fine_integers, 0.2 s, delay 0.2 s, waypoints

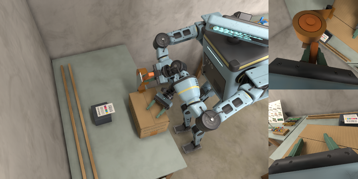R 532 112 148, 83 44 -34, 47 -88 0, 70. L 548 -20 322, 72 -35 -60, 1 87 -49, 22. Base. Camera 857 687 1211, -20 -58 -79, -96 29 3
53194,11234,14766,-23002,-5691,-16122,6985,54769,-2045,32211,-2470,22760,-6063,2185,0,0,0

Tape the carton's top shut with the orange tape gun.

53291,11163,13946,-23299,-5741,-15820,6985,54898,3225,31173,-2370,22839,-5781,0,39,30,3
